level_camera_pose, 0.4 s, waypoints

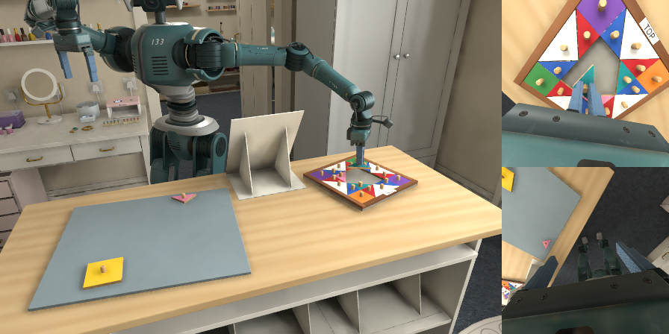R -518 209 1068, 0 100 0, -86 0 51, 110. L 363 542 1114, 6 100 -3, -44 0 -90, 11. Base. Camera 613, -2 45 89, 100 4 0
R370552517500600500414500551110 L591635529506600497456500410011 B500500500

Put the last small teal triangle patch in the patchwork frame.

L593636535506600497453500411000
